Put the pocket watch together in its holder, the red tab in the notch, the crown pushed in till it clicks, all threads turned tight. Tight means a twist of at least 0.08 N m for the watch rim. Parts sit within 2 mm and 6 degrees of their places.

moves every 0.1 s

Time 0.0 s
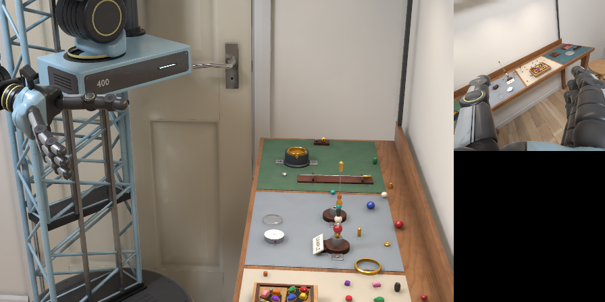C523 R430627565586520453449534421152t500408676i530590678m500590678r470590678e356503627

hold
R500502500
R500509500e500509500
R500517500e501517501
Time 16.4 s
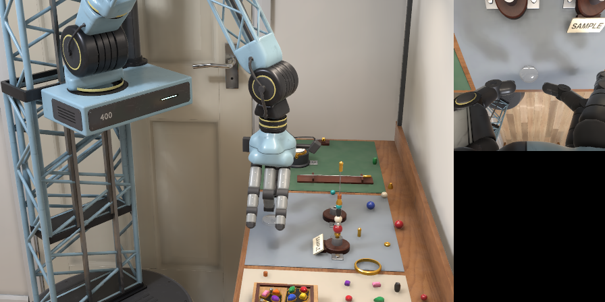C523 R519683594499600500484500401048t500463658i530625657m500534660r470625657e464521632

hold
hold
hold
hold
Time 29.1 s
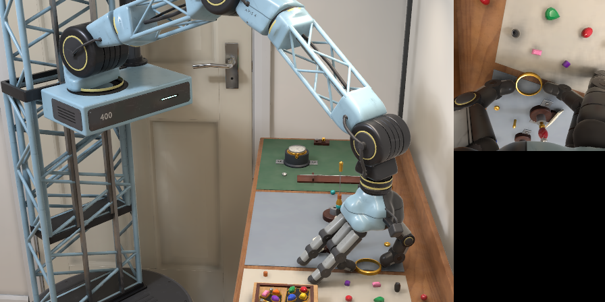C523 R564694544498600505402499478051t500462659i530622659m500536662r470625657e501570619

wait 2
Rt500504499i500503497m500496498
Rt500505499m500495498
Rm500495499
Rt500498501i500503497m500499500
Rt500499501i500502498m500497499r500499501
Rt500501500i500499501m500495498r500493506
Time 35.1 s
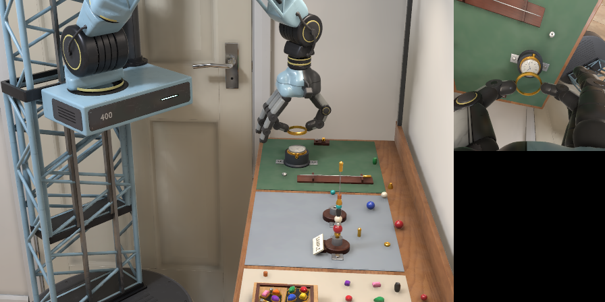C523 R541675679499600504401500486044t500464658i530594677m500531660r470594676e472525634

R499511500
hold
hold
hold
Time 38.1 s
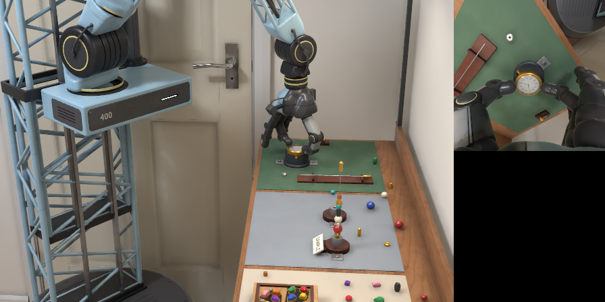C523 R541685675504600502445500584044t500464658i530595676m500531660r470594676e478521650

R500500500500550500500
R500500500499551500500
R500500500499551500500
R500500500499552500500
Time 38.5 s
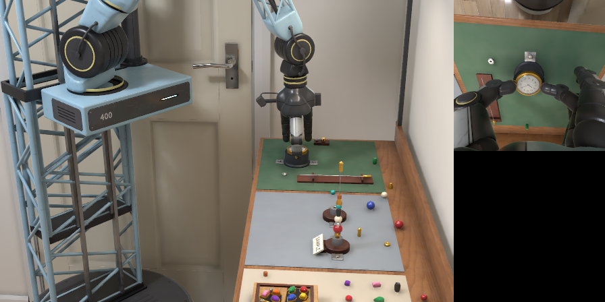C523 R541685675505600499518501598044t500464658i530595676m500531660r470594676e480518664

R500500500500553500500
R500500500500553500500
R500500500499553500500e506499534
R500500500499554500500
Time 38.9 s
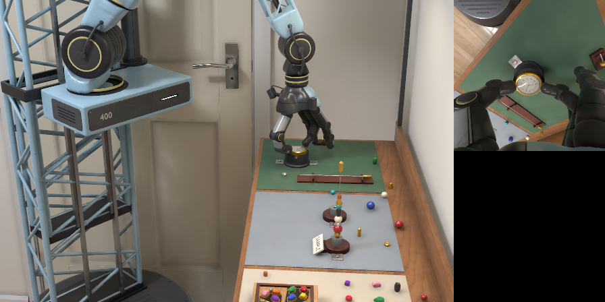C523 R541685675502600495582501557044t500464658i530595676m500531660r470594676e482517677

R500500499499555500500
R500500499500556499500
R500500499500556499500
R500500499500556500500
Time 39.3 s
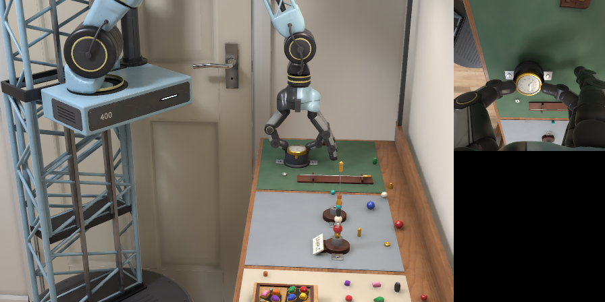C523 R541686675499600495597500478044t500464658i530595676m500531660r470594676e484517688

R500500499499556500500e506505528
R499500499499555500500
R499500500500555500500
R499500499500556500500
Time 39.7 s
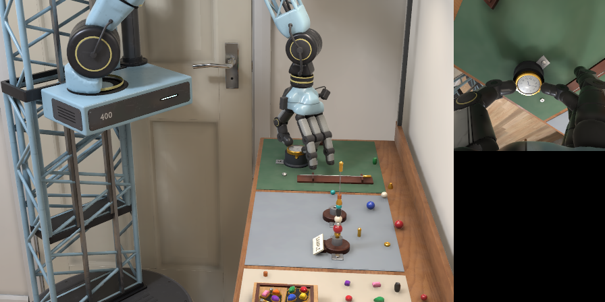C523 R541686674495600497550500413044t500464658i530595676m500531660r470594676e486519698

R499500499500556499500
R499500500499556499500
R499500500500556500500e504507524
R499500500500555500500
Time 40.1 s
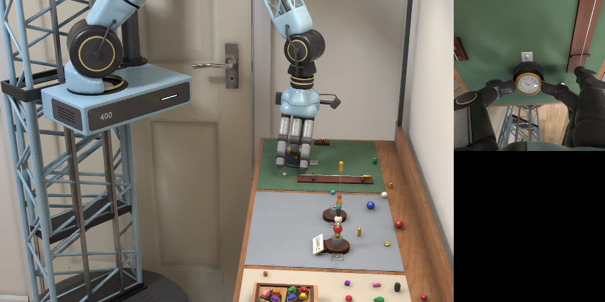C523 R541686675495600502469500405044t500464658i530595676m500531660r470594676e488521707

R499500500500555500500
R499500500499556500500
R499500501499556500500
R499500501499555499500
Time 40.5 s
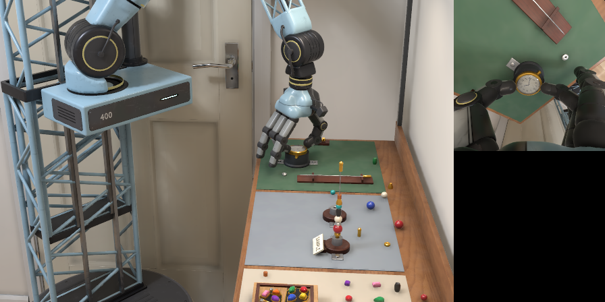C523 R541686675497600504409499458044t500464658i530595676m500531660r470594676e489524716

R499500500500553499500
R499500500500544500500
R500500500500533500500
R500500500500518500500
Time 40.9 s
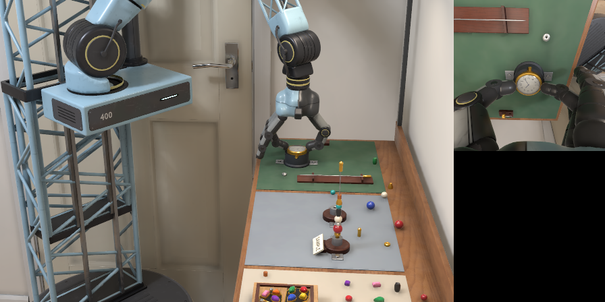C523 R540686675500600504401499516044t500464658i530595676m500531660r470594676e489527724

R500500500500506500500
R500500500500501500500
hold
Rt500505498m500493498
R499500500500500500500t500502499m500497499
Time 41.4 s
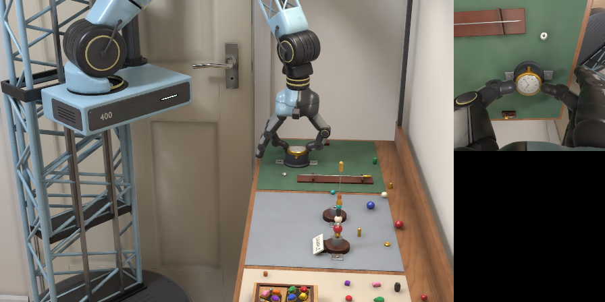C523 R541686675500600504402499518044t500464658i530595676m500531660r470594676e489527724

Rt500500501m500501500
Rt500499501
Rt500499502m500502500
R500500500t500498503m500502500
Ri500502499r500502499
R500498499m500501500
R500495499500499500500
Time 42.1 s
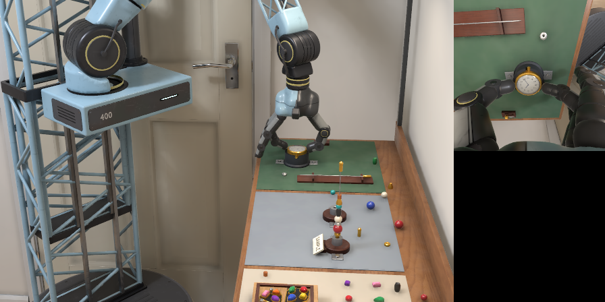C523 R540686675500600504402499518049t500461661i530596676m500533660r470595675e489527724

R501493499499488500500i500504498m500501500r500504498e495496501
R500493500498475500500t500501499i500516491m500502502r500514493e493494498
R500495501497461499500t500502498i500518489r500517491
R500498500497452499500t500501498i500516489r500519488
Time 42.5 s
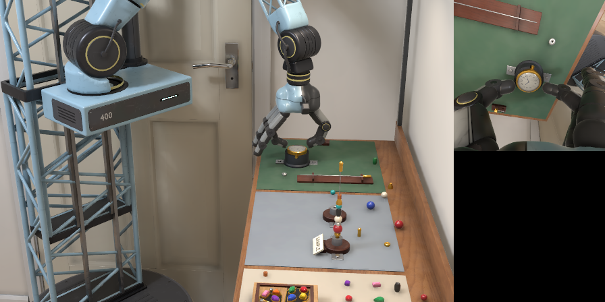C523 R541683675500600502401500485050t500462661i530609669m500535661r470608669e486524722

R500499499498448500500i500513490r500515489
R501500500499447500500i500510492r500510492
R501499500500447500500r500506495
R500500499500448500500i500503497
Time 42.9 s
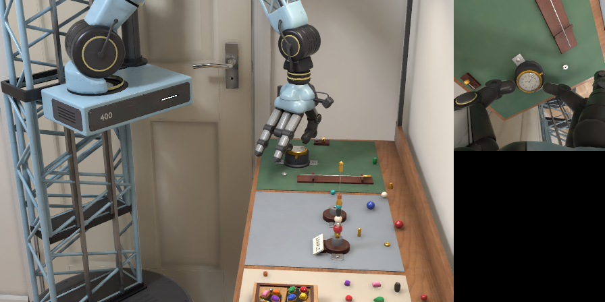C523 R541683675499600500440500420050t500463660i530623658m500535662r470623659e485520712

R500500500500448500500
R500500500500447500500i500501499
R500499500500447500500
R500499500500446500500
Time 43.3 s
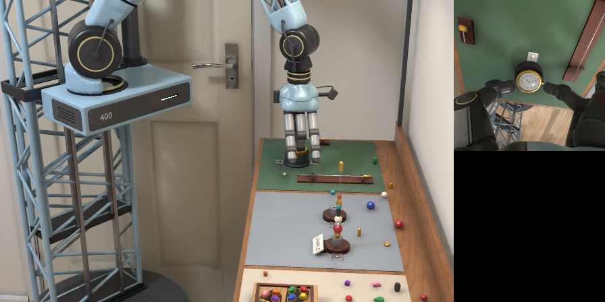C523 R541683675500600499514499401050t500463660i530624657m500535662r470624657e483517701

R500500500500445501500
R500500500501445501500e499497477
R500500500501445500500
R500500500501445500500
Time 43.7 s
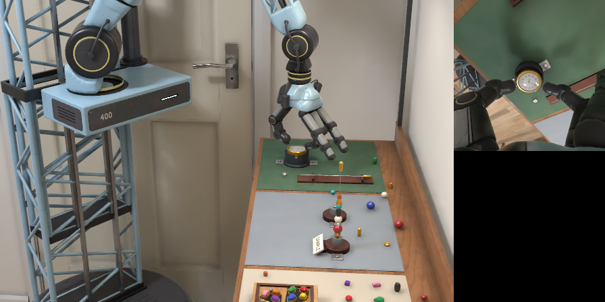C523 R541683675499600499582500443050t500463660i530624657m500535662r470624657e482516691

R499500500500445500500
R500500500500445500500
R500500500500445500500
R500500499500445500500
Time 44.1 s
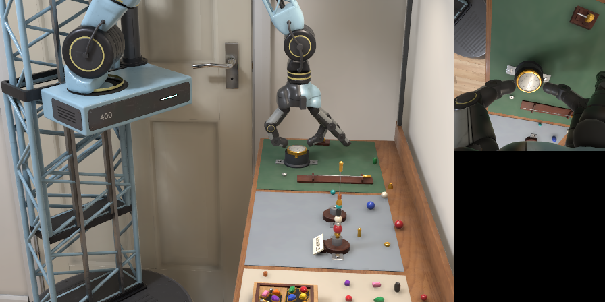C523 R541683675500600499598500521050t500463660i530624657m500535662r470624657e481516681

R499500500501445501500
R499500501501445501500
R500500500500445500500
R500500500500445500500
